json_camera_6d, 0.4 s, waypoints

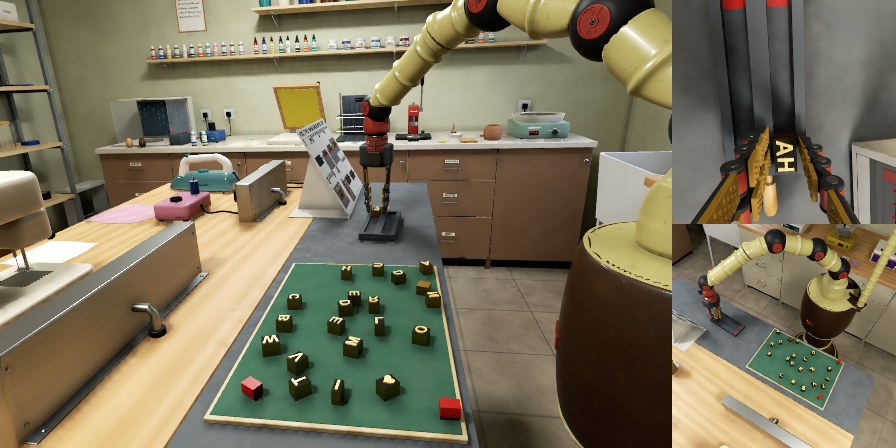R 120 -54 1261, 3 95 31, -98 -4 22, 32. Base. Camera 400, -4 -95 -32
{"arm": {"position": [0.120, -0.054, 1.261], "rotation": [-0.217, 0.307, -0.927, -0.976, -0.037, 0.216], "gripper": 0.032}, "base": [0.000, 0.000, 0.000]}

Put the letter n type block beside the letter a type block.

{"arm": {"position": [0.119, -0.072, 1.255], "rotation": [-0.217, 0.307, -0.927, -0.976, -0.037, 0.216], "gripper": 0.032}, "base": [0.000, 0.000, 0.000]}
